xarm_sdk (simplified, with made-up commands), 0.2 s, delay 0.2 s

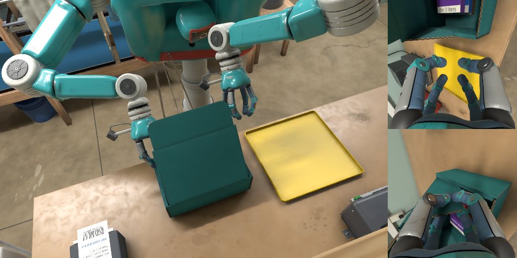R 481 -111 123, 70 22 -68, -67 53 -52, 1, tips 0 -7 123, 8 0 123, 0 8 123, -8 0 123. L 351 134 159, 60 19 -78, -31 -84 -45, 29, tips 0 21 123, 21 0 123, 0 -21 123, -21 0 123. Base. Camera 838 28 753, -59 -4 -80, 2 100 -7
right.set_servo_cartesian([480.6, -111.3, 123.2, -142.8, 31.3, -107.0])
right.set_gripper_position(10)
right.move_thumb(0.0, -7.1, 122.7)
right.move_index(7.5, 0.0, 122.6)
right.move_middle(0.0, 7.8, 122.8)
right.move_ring(-8.4, 0.0, 122.9)
left.set_servo_cartesian([351.2, 133.8, 159.4, -149.9, -26.4, -34.8])
left.set_gripper_position(193)
left.move_thumb(0.0, 21.2, 123.0)
left.move_index(21.4, 0.0, 123.2)
left.move_middle(0.0, -20.9, 123.1)
left.move_ring(-21.4, 0.0, 123.5)
base.move(0.0, 0.0, 0.0)

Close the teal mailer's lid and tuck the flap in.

right.set_servo_cartesian([480.9, -110.8, 122.7, -142.8, 31.2, -107.2])
right.set_gripper_position(0)
right.move_thumb(0.0, 5.7, 114.4)
right.move_index(-11.4, -3.0, 109.6)
right.move_middle(0.0, -10.6, 111.3)
right.move_ring(10.6, -3.0, 110.9)
left.set_servo_cartesian([383.2, 178.5, 240.1, -162.5, -16.9, -29.9])
left.set_gripper_position(538)
left.move_thumb(0.0, 46.6, 123.1)
left.move_index(47.0, 0.0, 123.2)
left.move_middle(0.0, -47.0, 123.1)
left.move_ring(-47.1, 0.0, 123.5)
